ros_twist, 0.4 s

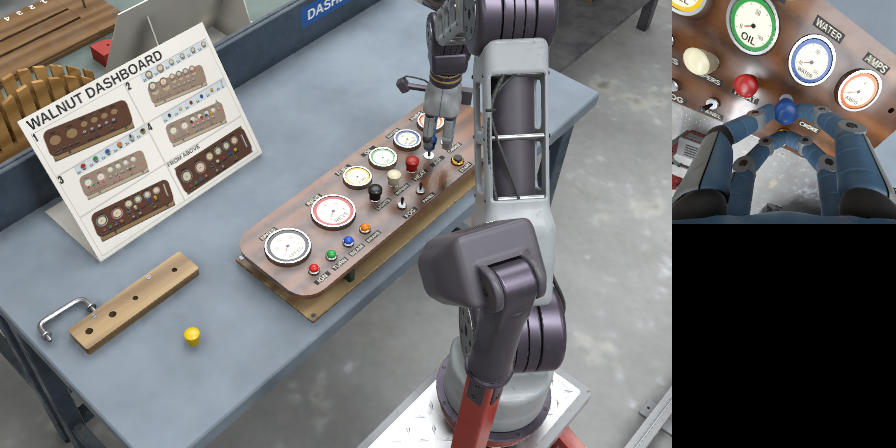R 675 -369 116, -1 0 -100, 50 -87 -1, 20, tips 18 -15 146, 18 21 146, -18 6 146, -18 -3 146. Base. Camera 0 625 1184, 46 -48 -74, -72 -69 0

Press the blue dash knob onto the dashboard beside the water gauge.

twist: {linear: {x: 0.000, y: -0.001, z: -0.005}, angular: {x: 0.00, y: 0.00, z: 0.00}}
gripper: {position: 0.005}
thumb: {thumb_x: 0.000, thumb_y: 0.000, thumb_z: 0.000}
index: {index_x: 0.000, index_y: 0.000, index_z: 0.000}
middle: {middle_x: 0.000, middle_y: 0.000, middle_z: 0.000}
ring: {ring_x: 0.000, ring_y: 0.000, ring_z: 0.000}
cmd_vel: {linear: {x: 0.000, y: 0.000}, angular: {z: 0.000}}
